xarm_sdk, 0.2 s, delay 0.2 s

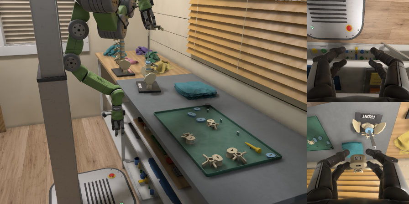R 438 255 1148, 27 -10 -96, 11 99 -7, 38, tips 18 -27 147, 18 27 147, -18 29 147, -18 -28 147. L 208 190 532, 0 0 -100, 0 100 0, 59, tips 18 38 146, 18 -38 147, -18 -38 146, -18 38 147. Base. Camera -92 -1198 1320, 33 86 -39, 94 -35 2
right.set_servo_cartesian([437.8, 254.6, 1148.2, -175.9, 16.4, 174.7])
right.set_gripper_position(257)
right.move_thumb(18.0, -27.2, 146.7)
right.move_index(18.4, 27.0, 146.8)
right.move_middle(-18.4, 29.3, 146.9)
right.move_ring(-18.4, -28.3, 146.6)
left.set_servo_cartesian([207.7, 190.0, 531.8, 180.0, -0.1, 179.9])
left.set_gripper_position(399)
left.move_thumb(18.4, 37.6, 146.4)
left.move_index(18.4, -37.6, 146.5)
left.move_middle(-18.4, -37.6, 146.5)
left.move_ring(-18.4, 37.6, 146.5)
base.move(0.0, 0.0, 0.0)

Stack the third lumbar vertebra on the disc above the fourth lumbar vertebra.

right.set_servo_cartesian([427.9, 301.8, 1164.0, -179.4, 18.5, 169.0])
right.move_thumb(18.0, -27.2, 146.0)
right.move_index(18.4, 27.2, 146.5)
right.move_middle(-18.4, 11.8, 142.9)
right.move_ring(-18.4, -12.3, 142.6)
left.set_servo_cartesian([207.8, 189.5, 532.0, 180.0, -0.1, 179.9])
left.set_gripper_position(401)
left.move_thumb(18.4, 37.8, 146.4)
left.move_index(18.4, -38.1, 146.6)
left.move_middle(-18.4, -38.1, 146.6)
left.move_ring(-18.4, 38.1, 146.6)
base.move(0.0, 0.1, 0.0)
